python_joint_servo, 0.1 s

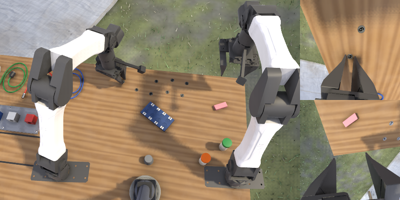R joints -1 21 78 78 89 1, 396 -298 127, 6 2 -100, 3 100 2, 75. L joints 21 33 87 59 90 87, 426 112 16, 2 -1 -100, -91 41 -3, 20. Camera -74 -31 868, 44 3 -90, 4 -100 -2
right.servo_j([-0.010, 0.363, 1.364, 1.355, 1.547, 0.021])
right.gripper.move(0.075)
left.servo_j([0.368, 0.568, 1.512, 1.035, 1.570, 1.516])
left.gripper.move(0.020)

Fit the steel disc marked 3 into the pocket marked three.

left.servo_j([0.368, 0.569, 1.525, 1.021, 1.570, 1.516])
